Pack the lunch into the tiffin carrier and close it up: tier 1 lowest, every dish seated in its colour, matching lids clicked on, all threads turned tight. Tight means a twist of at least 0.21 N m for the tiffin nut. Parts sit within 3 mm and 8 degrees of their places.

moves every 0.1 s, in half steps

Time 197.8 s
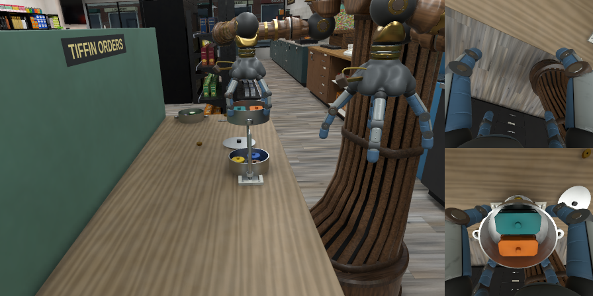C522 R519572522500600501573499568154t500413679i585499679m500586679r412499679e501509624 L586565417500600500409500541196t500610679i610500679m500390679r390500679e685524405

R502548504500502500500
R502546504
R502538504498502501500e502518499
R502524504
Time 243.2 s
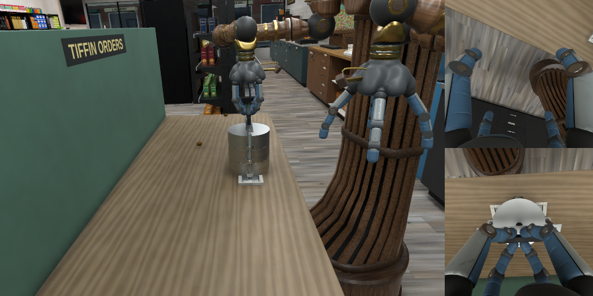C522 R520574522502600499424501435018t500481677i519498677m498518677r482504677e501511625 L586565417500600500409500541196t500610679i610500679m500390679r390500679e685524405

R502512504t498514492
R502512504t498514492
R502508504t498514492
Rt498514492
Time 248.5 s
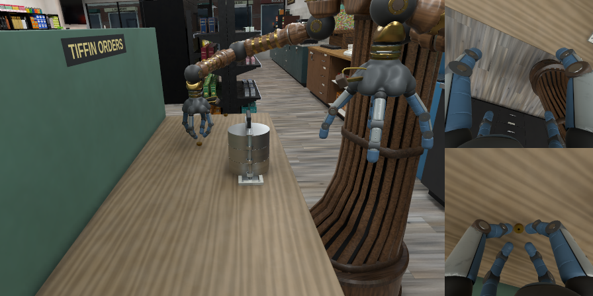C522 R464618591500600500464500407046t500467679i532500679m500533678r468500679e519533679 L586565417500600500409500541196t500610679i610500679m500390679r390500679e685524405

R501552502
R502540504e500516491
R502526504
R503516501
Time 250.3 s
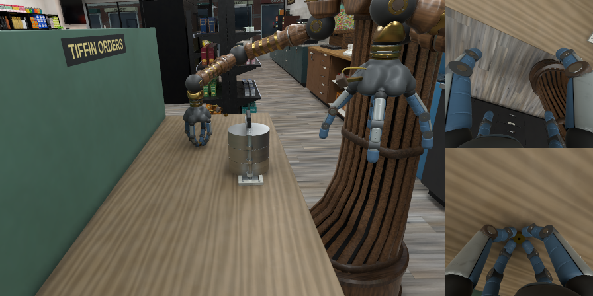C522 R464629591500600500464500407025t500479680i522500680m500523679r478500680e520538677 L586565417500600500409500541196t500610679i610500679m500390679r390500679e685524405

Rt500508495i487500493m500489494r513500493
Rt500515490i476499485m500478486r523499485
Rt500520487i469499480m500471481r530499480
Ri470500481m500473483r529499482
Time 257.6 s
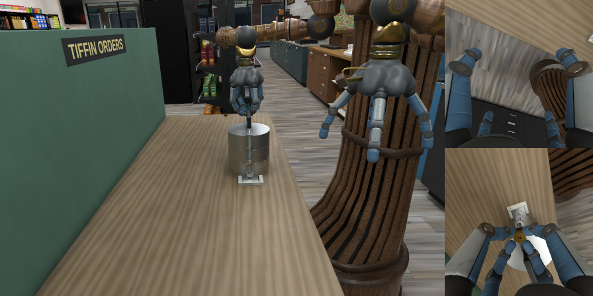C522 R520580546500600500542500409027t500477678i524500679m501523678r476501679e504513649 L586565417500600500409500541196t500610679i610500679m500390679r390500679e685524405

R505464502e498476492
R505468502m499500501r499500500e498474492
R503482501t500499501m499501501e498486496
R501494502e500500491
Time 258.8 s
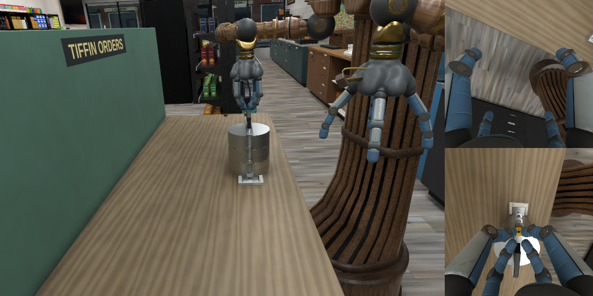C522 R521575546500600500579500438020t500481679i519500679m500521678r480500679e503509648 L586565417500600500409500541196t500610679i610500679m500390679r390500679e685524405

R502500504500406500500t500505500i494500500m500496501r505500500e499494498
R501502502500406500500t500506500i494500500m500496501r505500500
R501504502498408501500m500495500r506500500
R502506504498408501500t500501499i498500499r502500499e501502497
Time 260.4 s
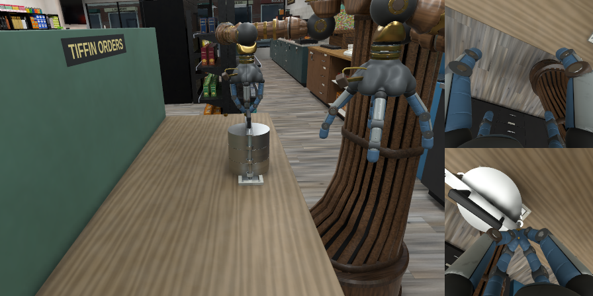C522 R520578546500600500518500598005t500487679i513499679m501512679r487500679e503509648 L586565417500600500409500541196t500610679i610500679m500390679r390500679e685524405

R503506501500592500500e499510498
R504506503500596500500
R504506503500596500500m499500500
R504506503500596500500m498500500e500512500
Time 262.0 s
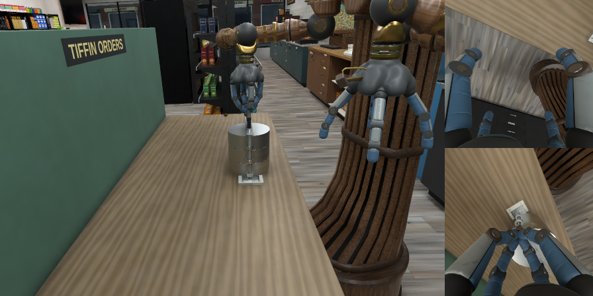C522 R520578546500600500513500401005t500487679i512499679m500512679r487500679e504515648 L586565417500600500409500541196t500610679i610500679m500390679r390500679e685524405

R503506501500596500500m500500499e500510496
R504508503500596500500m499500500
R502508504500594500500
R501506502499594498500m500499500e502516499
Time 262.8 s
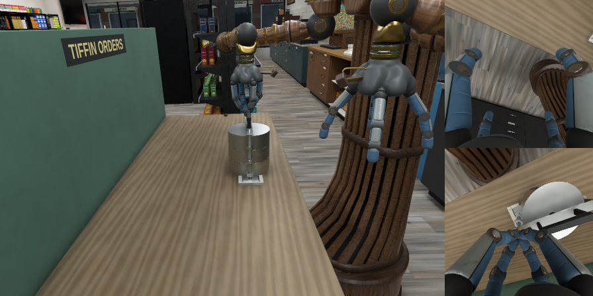C522 R521578546500600500404500473005t500487679i512500679m500512679r488500679e504520648 L586565417500600500409500541196t500610679i610500679m500390679r390500679e685524405

R501508502500594500500r502499499e502514495
R503508501500596500500i500500499e502520499
R503508501498596501500e503522501
R503508501498594501500e503518496
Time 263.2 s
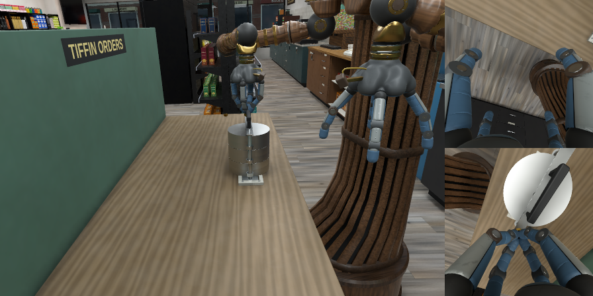C522 R520579546499600500409499542005t500488679i513500679m500512679r488500679e504523647 L586565417500600500409500541196t500610679i610500679m500390679r390500679e685524405

R503508501499594498500i499500500e503520501
R503508501499596498500
R503508501500572500500
R504508503500532500500r501500500
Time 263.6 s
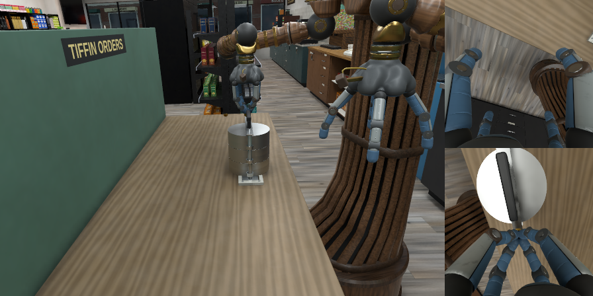C522 R520579546500600501446499584005t500488679i513500679m500512679r488500679e505526647 L586565417500600500409500541196t500610679i610500679m500390679r390500679e685524405

hold
hold
R503500501i499501500e497488499
R503496501500496500500m499499500e494466501
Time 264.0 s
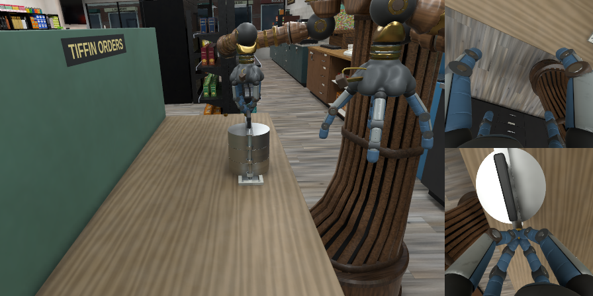C522 R521578546500600500446500584006t500487679i513500679m500513679r488500679e505525647 L586565417500600500409500541196t500610679i610500679m500390679r390500679e685524405

R501494502500470500500m499499499e493454504
R502492504498440501500i499500499r501500499
R502494504498424501500m500499499e499486503
R502498504499416498500
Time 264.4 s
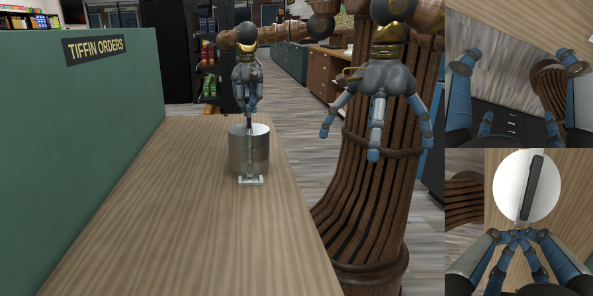C522 R521577546499600500414500551006t500487679i513500679m500513679r487500679e504518648 L586565417500600500409500541196t500610679i610500679m500390679r390500679e685524405

R502498504500410500500e499490498
R501500502500408500500
R501498502500408500500e498488496
R501498502500408500500
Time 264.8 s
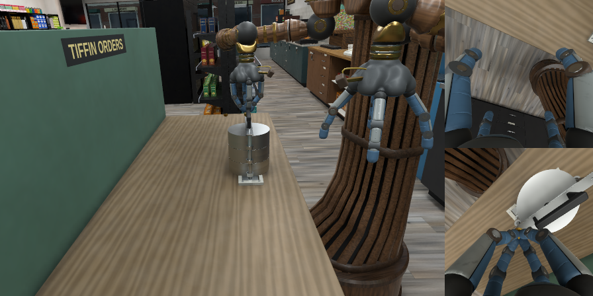C522 R520577546500600500401500484006t500487679i513500679m500513679r487500679e504516648 L586565417500600500409500541196t500610679i610500679m500390679r390500679e685524405

R502498504500408500500
R502500504500408500500e499490498
R502500504500408500500
R501498502500408500500
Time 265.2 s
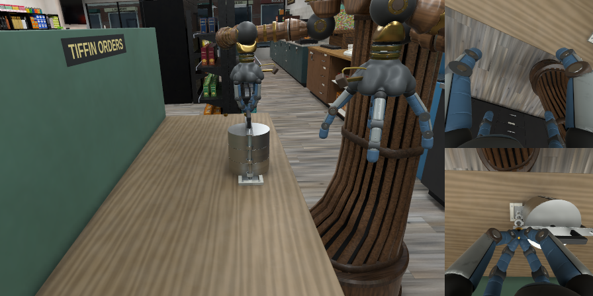C522 R521577546500600500435500424006t500487679i513500679m500513679r487500679e504514648 L586565417500600500409500541196t500610679i610500679m500390679r390500679e685524405

R503498501500408500500e499494494
R501498502500408500500
R502500504500408500500
R502500504500408500500e499496498
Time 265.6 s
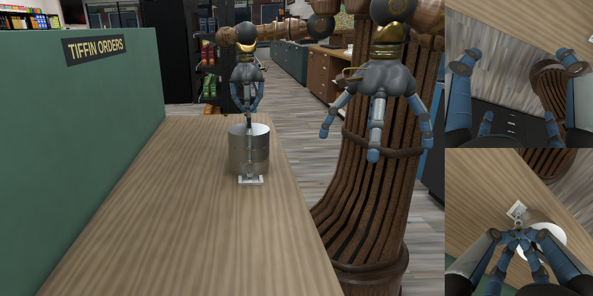C522 R521577546500600500491500400006t500487679i513500679m500513679r487500679e504513648 L586565417500600500409500541196t500610679i610500679m500390679r390500679e685524405

R501498502500408500500
R501498502500408500500e498488496
R502500504498408501500
R502500504498408501500
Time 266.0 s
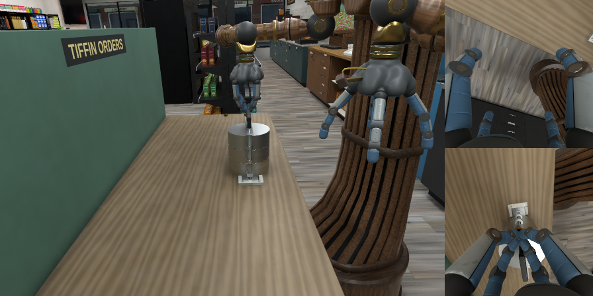C522 R521577546500600500565500424006t500487679i513500679m500513679r487500679e503511648 L586565417500600500409500541196t500610679i610500679m500390679r390500679e685524405

R502498504500408500500e499494498
R501498502500408500500
R503500501500408500500
R504500503500408500500e499496498
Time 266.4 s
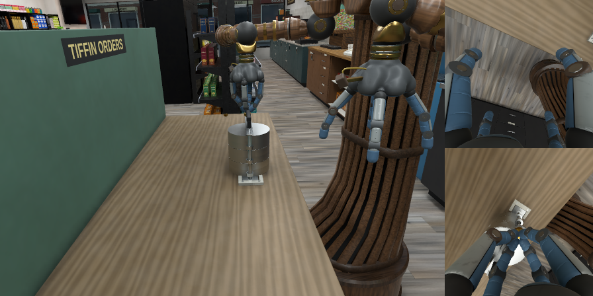C522 R521578546500600500599500484006t500487679i513500679m500513679r487500679e503511648 L586565417500600500409500541196t500610679i610500679m500390679r390500679e685524405

R502498504498408501500
R501498502498408501500e499492503
R501498502500408500500
R502498504500408500500
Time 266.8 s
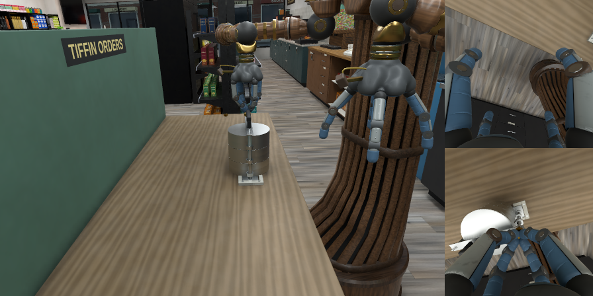C522 R521577546500600500585500552006t500487679i513500679m500513679r487500679e503509648 L586565417500600500409500541196t500610679i610500679m500390679r390500679e685524405

R502498504498408501500e501496497
R501500502498408501500
R502500504500408500500
R502502504500408500500e499496498
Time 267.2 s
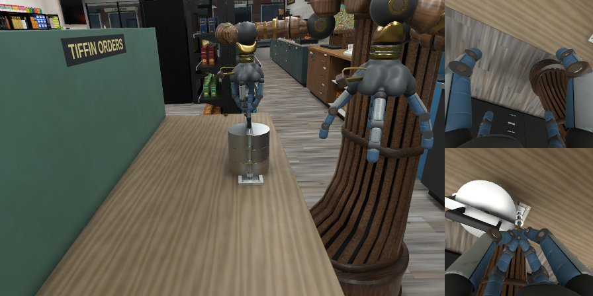C522 R521578546500600500531500595006t500487679i513500679m500513679r487500679e503509648 L586565417500600500409500541196t500610679i610500679m500390679r390500679e685524405

R501502502500414500500
R502508504500446500500
R502512504498488501500
R502508504498538501500
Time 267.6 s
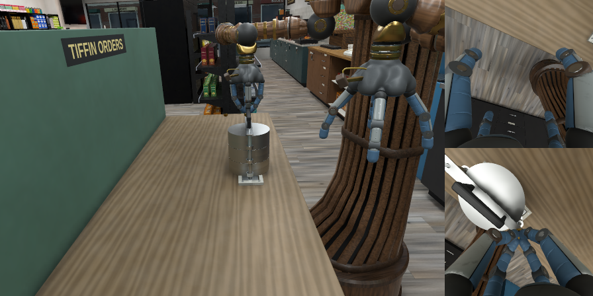C522 R521579546500600500504500600006t500487679i513500679m501512679r488500679e503509648 L586565417500600500409500541196t500610679i610500679m500390679r390500679e685524405

R501508502500576500500i499500500e499508498
R501508502500592500500e499506498
R501508502500596500500e500510496
R501508502500596500500i499501500m499499500r501499500e500512496
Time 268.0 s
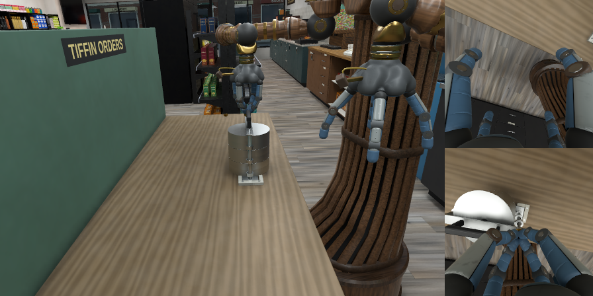C522 R521579546500600500566500575006t500487679i512499679m501512679r488501679e503510648 L586565417500600500409500541196t500610679i610500679m500390679r390500679e685524405

R502508504500596500500e500512500
R502508504500596500500e500512500
R501508502500594500500e500512496
R501508502500594500500e500514500
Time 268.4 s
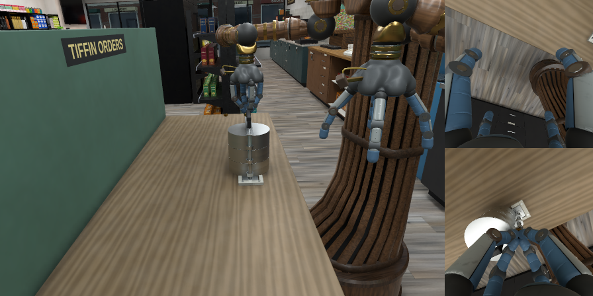C522 R521579546500600500599500515005t500487679i512499679m501512679r488500679e503511648 L586565417500600500409500541196t500610679i610500679m500390679r390500679e685524405

R501508502500596500500e500514500
R503508501500596500500i498502500e500514496
R503508501500596500500e500514496
R501508502500594500500e501516497
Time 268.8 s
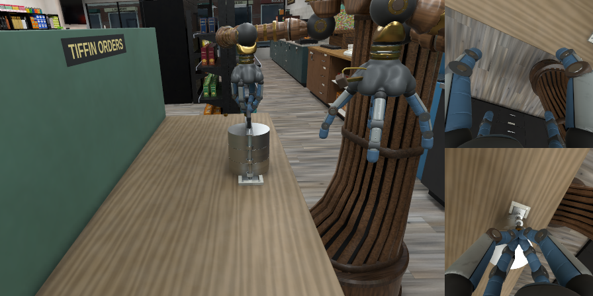C522 R521579546500600500585500447005t500487679i511500679m500512679r488500679e503513648 L586565417500600500409500541196t500610679i610500679m500390679r390500679e685524405

R501508502500594500500e501518497
R501508502500596500500e501516497
R501508502500596500500e501516497
R501508502500596500500e501516497
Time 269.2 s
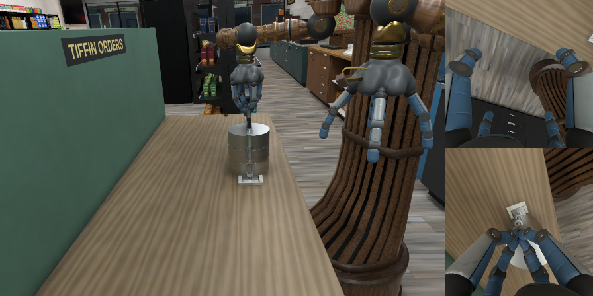C522 R521579546500600500529500404005t500487679i511500679m500512679r488500679e504515648 L586565417500600500409500541196t500610679i610500679m500390679r390500679e685524405

R501508502500596500500e501514497
R501508502500594500500i500502500e501512497
R501508502500594500500e501516502
R502508504500596500500e502518499
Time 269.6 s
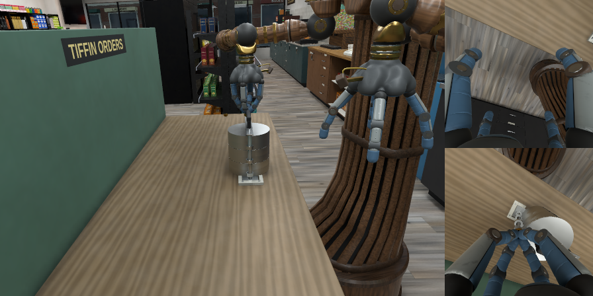C522 R521579546500600500460500408005t500487679i511500679m500512679r488500679e504517648 L586565417500600500409500541196t500610679i610500679m500390679r390500679e685524405

R502508504500596500500i500503500e502516499
R503508501500594500500i500501500
R503508501500594500500
R501508502500596500500e502518495
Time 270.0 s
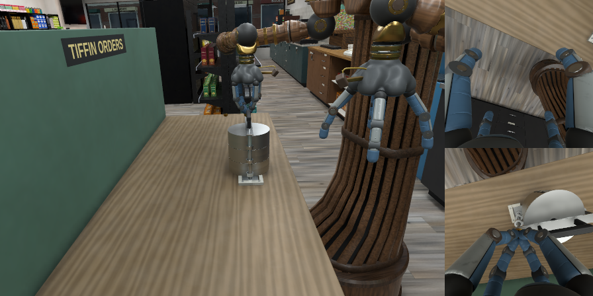C522 R521579546500600500410500456006t500487679i512500679m500512679r488500679e504520648 L586565417500600500409500541196t500610679i610500679m500390679r390500679e685524405

R501508502500596500500e502516499
R502508504500596500500e503518496
R502508504500596500500e503520496
R504508503500594500500e503522496
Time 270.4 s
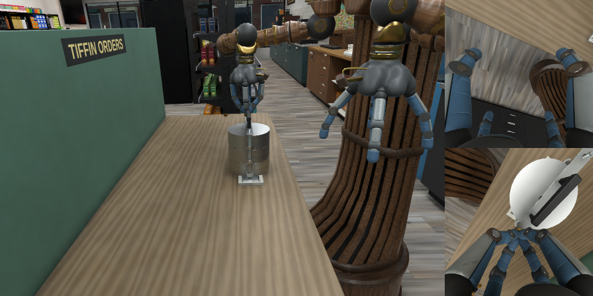C522 R520579546500600501403500525006t500487679i512500679m500512679r488500679e504523647 L586565417500600500409500541196t500610679i610500679m500390679r390500679e685524405

R503508501500594500500e502518499
R503508501498596501500
R502508504500596500500
R502508504500574500500
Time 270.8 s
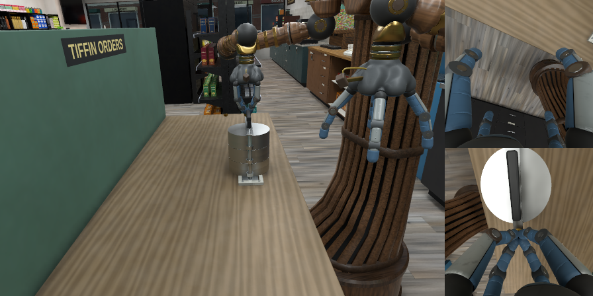C522 R520579546500600500441500581006t500487679i512499679m500512679r488500679e505527647 L586565417500600500409500541196t500610679i610500679m500390679r390500679e685524405

R503508501500536500500i500501500
hold
hold
R504502503e497484506
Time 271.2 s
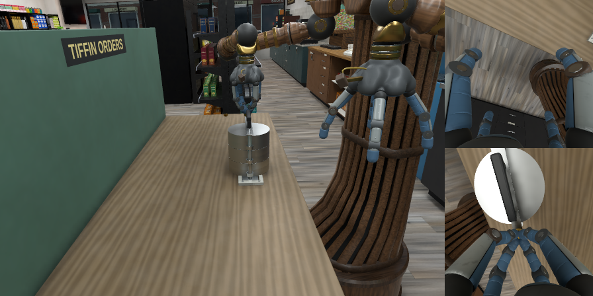C522 R521579546500600500449499586006t500487679i512500679m500512679r488500679e505528646 L586565417500600500409500541196t500610679i610500679m500390679r390500679e685524405

R504496503499496498500e494462506
R501494502500468500500e492452506
R501494502498440501500r501500500
R502494504500426500500
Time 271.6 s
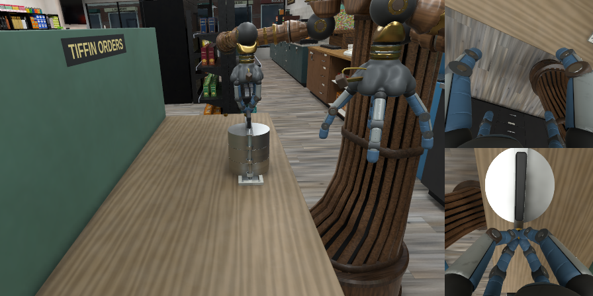C522 R521578546500600500425500566006t500487679i513500679m500513679r487500680e504520648 L586565417500600500409500541196t500610679i610500679m500390679r390500679e685524405

R502496504500416500500e498488501
R501498502499410498500r501500499
R501500502499408498500e499490498
R502500504500408500500
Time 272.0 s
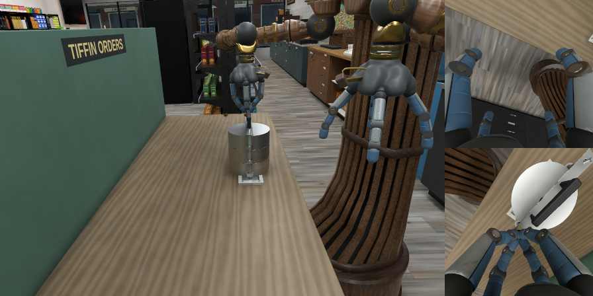C522 R521578546500600500400500504006t500487679i513500679m500513679r487500679e504517648 L586565417500600500409500541196t500610679i610500679m500390679r390500679e685524405

R502498504500408500500
R501498502500408500500e498488496
R501500502498406501500
R501500502498406501500
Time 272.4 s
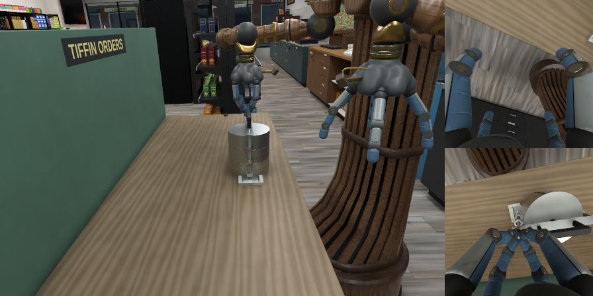C522 R521578546500600500422500437006t500487679i513500679m500513679r487500679e504515648 L586565417500600500409500541196t500610679i610500679m500390679r390500679e685524405

R502500504500408500500e499492498
R502498504500408500500
R504498503500408500500
R503500501500408500500e498492496
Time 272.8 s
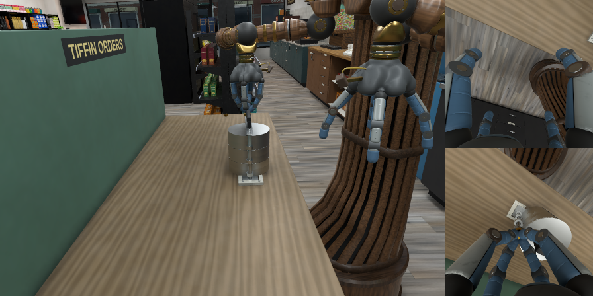C522 R521578546500600500481500402006t500487679i513500679m500513679r487500679e504514648 L586565417500600500409500541196t500610679i610500679m500390679r390500679e685524405

R501498502500408500500
R502498504500408500500
R502498504500408500500e499494498
R501500502499406503500
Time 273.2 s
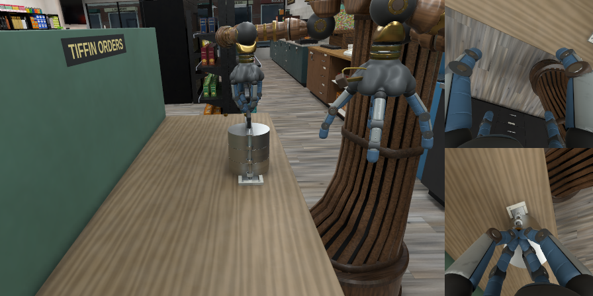C522 R521578546500600500550500413006t500487679i513500679m500513679r487500679e504513648 L586565417500600500409500541196t500610679i610500679m500390679r390500679e685524405

R501500502499406503500e498490501
R502500504500408500500
R502498504500408500500
R501498502500408500500e499494498
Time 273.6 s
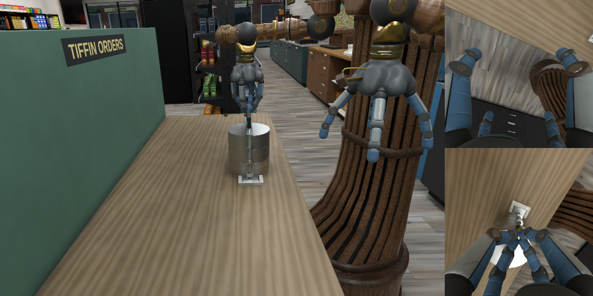C522 R521578546500600500594500467006t500487679i513500679m500513679r487500679e503511648 L586565417500600500409500541196t500610679i610500679m500390679r390500679e685524405

R501498502500408500500
R501498502500408500500
R502500504500408500500e499494498
R502498504498408501500
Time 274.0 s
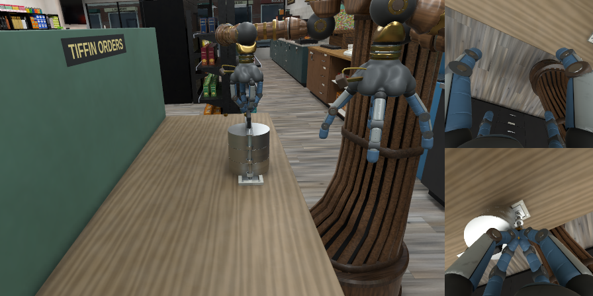C522 R521578546500600500593500536006t500487679i513500679m500513679r487500679e503510648 L586565417500600500409500541196t500610679i610500679m500390679r390500679e685524405

R502498504498408501500
R502498504500406500500e499492498
R501498502500406500500
R501500502500408500500
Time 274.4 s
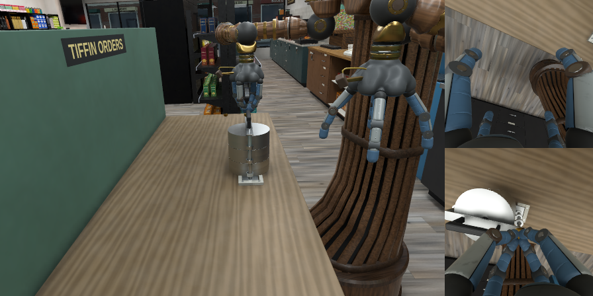C522 R521578546500600500547500588006t500487679i513500679m500513679r487500679e503509648 L586565417500600500409500541196t500610679i610500679m500390679r390500679e685524405

R504504503500408500500e499498498
R502504504500414500500
R502506504500446500500
R501510502498488501500
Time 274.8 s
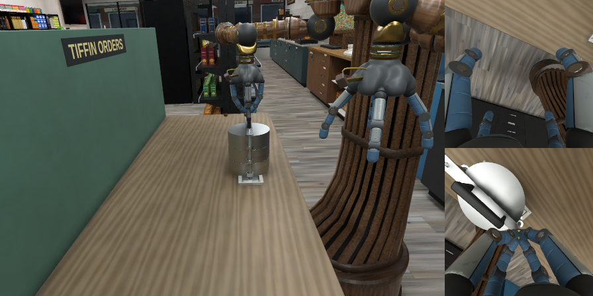C522 R521579546500600501500499600006t500487679i512500679m500512679r487500679e503509648 L586565417500600500409500541196t500610679i610500679m500390679r390500679e685524405

R501510502498538501500
R501510502500576500500e500510496
R501510502499592498500e501510497
R501510502500596500500e499512503
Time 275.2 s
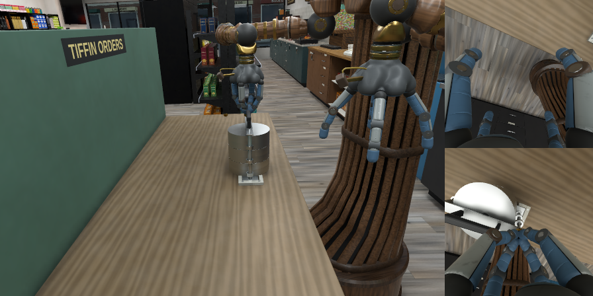C522 R520579546500600500543500590006t500487679i512500679m500512679r488500679e503509648 L586565417500600500409500541196t500610679i610500679m500390679r390500679e685524405

R502510504500596500500e500514500
R501510502500596500500r501500500e500514500
R501510502500596500500i499501500e500514500
R503510501500594500500e500514496
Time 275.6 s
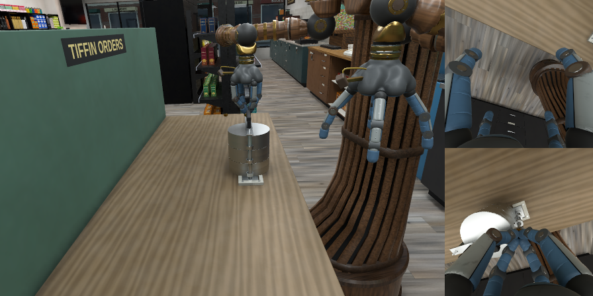C522 R520579546500600500595500532006t500487679i512500679m500512679r488500679e503511648 L586565417500600500409500541196t500610679i610500679m500390679r390500679e685524405

R503510501500594500500e500512496
R501510502500596500500
R501510502500596500500
R501510502498596501500
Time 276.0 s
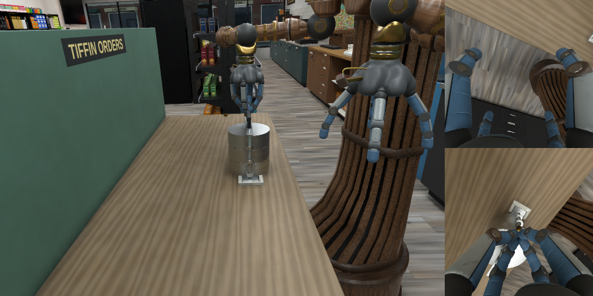C522 R521579546500600500596500471005t500487679i512500679m500512679r488500679e504513648 L586565417500600500409500541196t500610679i610500679m500390679r390500679e685524405

R501510502498596501500e501512502
R503510501500596500500e500508496
R503510501500594500500e501514493
R501510502500594500500i499502500e501516497
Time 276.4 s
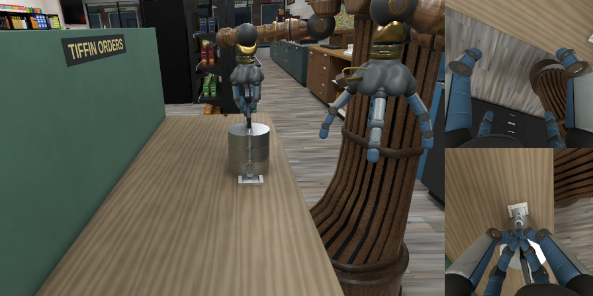C522 R521579546500600500546500411005t500487679i512499679m500512679r488500679e504515648 L586565417500600500409500541196t500610679i610500679m500390679r390500679e685524405

R501510502500596500500e501518497
R501510502500596500500e501516497
R501510502500596500500e501518502
R501510502500596500500e502522499
